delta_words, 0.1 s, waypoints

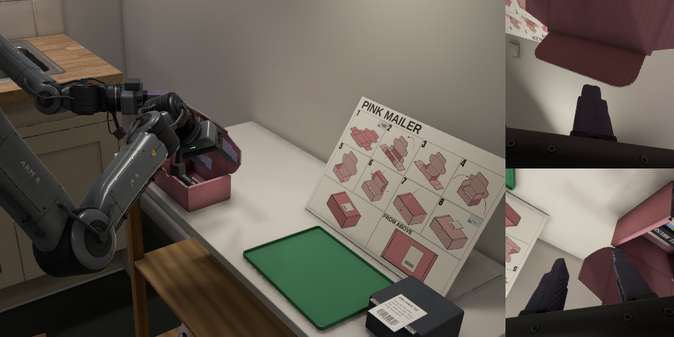R -57 575 1161, 49 72 49, -87 41 28, 56. L -177 490 1321, 99 2 15, -15 -1 99, 0. Base. Camera 726, 1 46 89, 100 -3 0

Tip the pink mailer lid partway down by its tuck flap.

R right 2 up 3 away 6 tipaway 3 ccw 2 tipleft 4 L left 23 up 12 away 17 cw 2 tipleft 6 open 8 B500500500
